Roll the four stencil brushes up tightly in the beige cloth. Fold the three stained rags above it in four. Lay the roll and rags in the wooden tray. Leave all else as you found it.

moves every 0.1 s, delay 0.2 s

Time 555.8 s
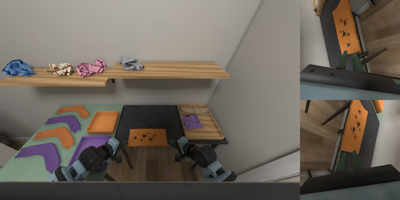C542 R532651319454569556457427553018e583628217 L464651319543568559459573445018e395619224 E500542

L499500501e475482521
Le477481521
Le479481521
L499500500e481481521
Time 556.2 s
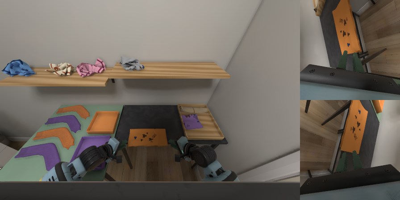C542 R532651319454569556457427553018e583628217 L464651319543568559459573445018e388614231 E500542

Le484481521
Le486481521
L499499500500499500500e488481520
Le490483519
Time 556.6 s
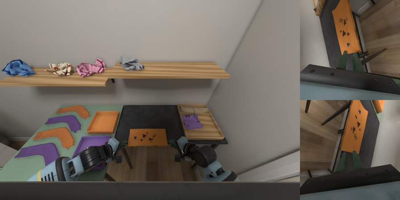C542 R532651320454569556457427553018e583628217 L464651320544568559459573446018e380606240 E500542

Le491483519
Le492483519
L500499501e494483519
Le495483518
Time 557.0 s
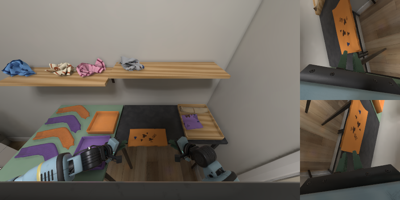C542 R531651319454569556457427553018e583628217 L464651319543568559460573445018e374597250 E500542

Le496484517
Le497484517
Le498484517
Le499484517
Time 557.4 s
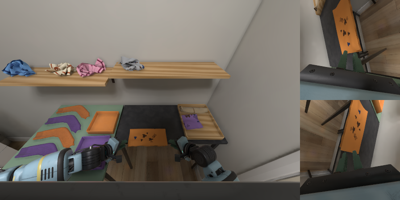C542 R531651320454569556457427553018e583628217 L464651319543568559459573445018e373591256 E500542

Le499484517
R500500500500500500527 L500500500500500500518e500486516
R503495501499500501500 L505500500502499499500e503497509
R507489503497499503500 L511500499505497497500e507511500
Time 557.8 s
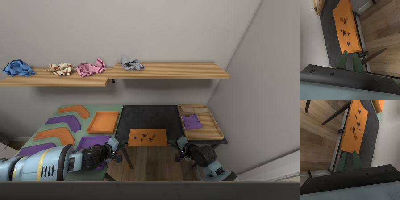C542 R531651319454569556457427553018e583628217 L464651319543568559459573445019e372585263 E500542

R511484506495499505500 L519500497509495495500e511524493
R514480507494500506500 L524500496512494494500e516533490
R516477507493500507500 L527499495513493493500e520536488
R516477507493499507500 L527498495514492492500e523536487
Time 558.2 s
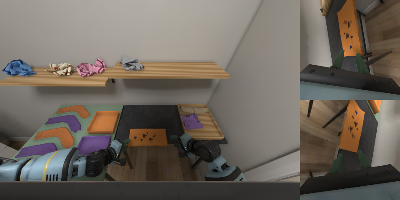C542 R535646321450569552460428557045e586627221 L470651319544560567466580451036e375588264 E500542

R516476508493499507500e510496519 L527498495514492492500
R516478507493500507500 L527500495514493493500
R515478508492500507500 L528499496514493493500
R514480508492499507500 L530500496514493494500
